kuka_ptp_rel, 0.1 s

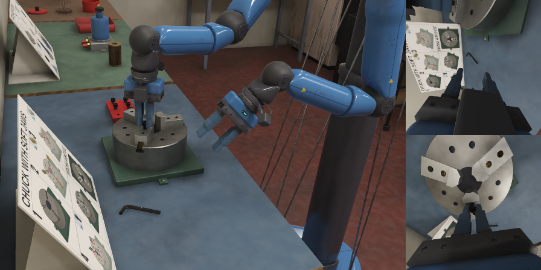R joints -28 43 56 0 -99 -36, 607 64 151, 0 0 -100, -90 43 0, 15. L joints 0 -18 130 0 -66 -98, 473 217 167, 72 0 -70, -69 14 -71, 48. Torso joints 783. Base. Camera 783 1073 685, -28 -83 -49, -96 29 6

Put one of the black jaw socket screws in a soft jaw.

R: PTP_REL {A1 -0.07, A2 0.09, A3 -0.38, A4 -0.01, A5 0.29, A6 0.07}
R: GRIP(0.0)
L: PTP_REL {A1 0.05, A2 0.00, A3 -0.02, A4 0.05, A5 0.01, A6 -0.05}
